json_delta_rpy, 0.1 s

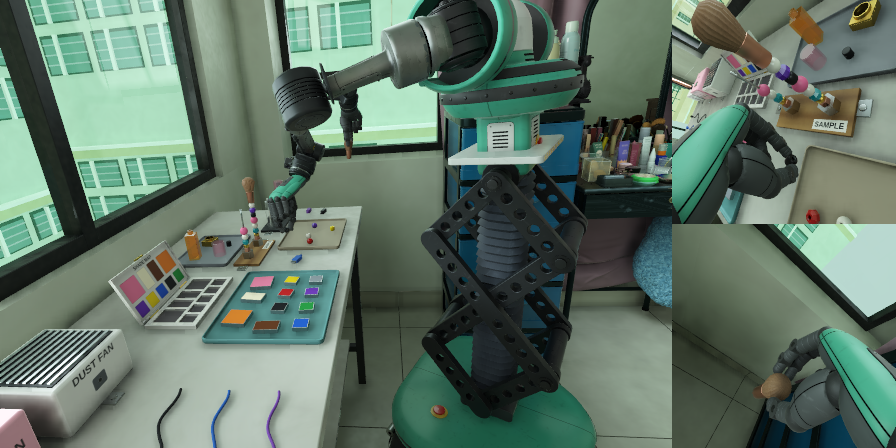R 577 -223 207, 0 -2 -100, 50 -86 2, 26, tips 15 25 124, 24 66 125, 6 66 125, -10 43 56, -22 42 51. L 461 266 62, -17 12 -98, -29 -95 -7, 1, tips 15 -36 124, 16 -60 126, 7 -44 68, -10 -41 61, -22 -40 55. Base. Camera -242 971 414, 57 -75 -34, -81 -58 -8

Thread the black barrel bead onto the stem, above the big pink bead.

{"right": {"grip": 0.12}, "left": {"position": {"x": -0.5, "y": 1.1, "z": 8.1}, "rotation": {"roll": 0.5, "pitch": -3.2, "yaw": 1.4}}}
